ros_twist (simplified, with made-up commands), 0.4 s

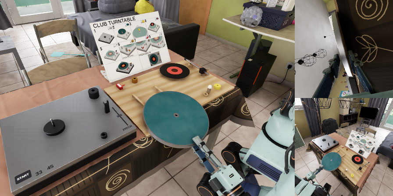R 256 251 -5, 95 -26 20, 20 -3 -98, 28. Base. Camera 92 715 583, 53 -57 -63, -72 -69 2

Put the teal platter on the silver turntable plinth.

twist: {linear: {x: 0.111, y: -0.030, z: 0.024}, angular: {x: 0.00, y: 0.00, z: 0.00}}
gripper: {position: 0.028}
cmd_vel: {linear: {x: 0.000, y: 0.000}, angular: {z: 0.000}}
